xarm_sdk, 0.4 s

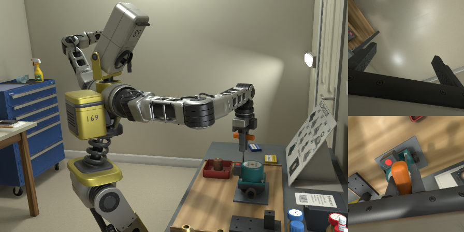R 386 -414 175, 0 0 -100, 90 44 0, 17. L 311 448 404, 0 0 -100, 0 100 0, 110. Base. Camera -445 -1285 615, 51 82 -25, 85 -53 -4
right.set_servo_cartesian([386.5, -413.9, 174.7, -179.9, -0.1, 116.2])
right.set_gripper_position(133)
left.set_servo_cartesian([311.1, 448.1, 403.6, 180.0, 0.0, -179.8])
left.set_gripper_position(850)
base.move(0.0, 0.0, 0.0)

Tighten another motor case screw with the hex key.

right.set_servo_cartesian([386.3, -413.0, 168.5, -179.9, -0.1, 154.1])
right.set_gripper_position(3)
left.set_servo_cartesian([310.9, 448.1, 403.7, 180.0, 0.0, -179.8])
